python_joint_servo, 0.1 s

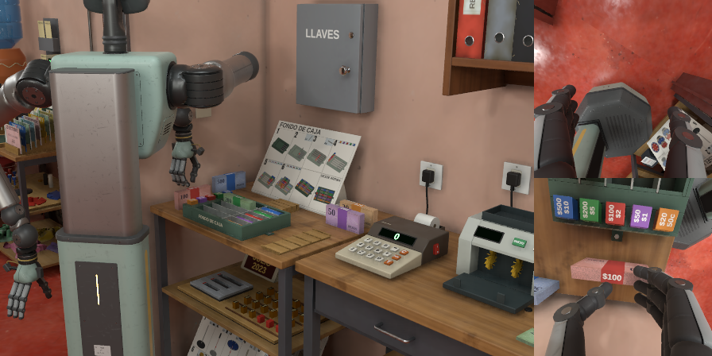R joints 95 13 -113 91 -70 3 17, 520 -54 901, 2 -5 -100, -88 48 -4, 30, tips 0 -25 145, 23 24 146, 0 23 147, -23 23 147. L joints 32 62 -121 98 -4 -32 -88, 134 371 574, 0 0 -100, 97 -25 0, 126, tips 0 76 145, 23 -74 147, 0 -74 147, -23 -74 147. Torso joints 780. Base. Camera -1645 -671 1518, 95 14 -26, 15 -99 0
right.servo_j([1.665, 0.224, -1.977, 1.589, -1.229, 0.055, 0.292])
right.gripper.move(0.030)
right.move_thumb(0.000, -0.025, 0.145)
right.move_index(0.023, 0.024, 0.146)
right.move_middle(0.000, 0.023, 0.147)
right.move_ring(-0.023, 0.023, 0.147)
left.servo_j([0.563, 1.083, -2.117, 1.714, -0.078, -0.555, -1.538])
left.gripper.move(0.126)
left.move_thumb(0.000, 0.076, 0.145)
left.move_index(0.023, -0.074, 0.147)
left.move_middle(0.000, -0.074, 0.147)
left.move_ring(-0.023, -0.074, 0.147)
torso.move(0.780)
base.move(0.000, 0.000, 0.000)

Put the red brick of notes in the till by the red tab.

right.servo_j([1.688, 0.201, -1.998, 1.579, -1.234, 0.076, 0.738])
left.servo_j([0.566, 1.087, -2.117, 1.721, -0.080, -0.557, -1.539])
torso.move(0.778)
